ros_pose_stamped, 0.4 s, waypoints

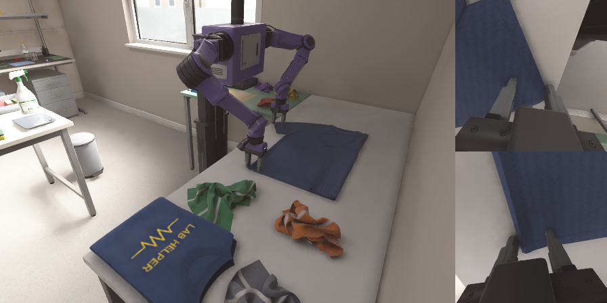R 323 -298 794, 1 0 -100, 100 -6 1, 49. L 230 203 795, 0 0 -100, -100 6 0, 49. Base. Camera 722 -1154 1416, -46 73 -50, 85 53 0
right_pose: {position: {x: 0.3231, y: -0.2981, z: 0.7941}, orientation: {x: 0.727, y: 0.687, z: 0.005, w: 0.003}}
right_gripper: {position: 0.0487}
left_pose: {position: {x: 0.2301, y: 0.2032, z: 0.7947}, orientation: {x: -0.686, y: 0.727, z: -0.003, w: 0.001}}
left_gripper: {position: 0.0495}
base: {forward: 0.0000, left: 0.0000, turn_left: 0.000}

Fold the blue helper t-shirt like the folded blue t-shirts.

right_pose: {position: {x: 0.3282, y: -0.2991, z: 0.7920}, orientation: {x: 0.727, y: 0.687, z: 0.003, w: 0.002}}
right_gripper: {position: 0.0341}
left_pose: {position: {x: 0.2358, y: 0.2031, z: 0.7935}, orientation: {x: -0.688, y: 0.726, z: -0.002, w: 0.000}}
left_gripper: {position: 0.0353}
base: {forward: -0.0002, left: 0.0000, turn_left: 0.000}
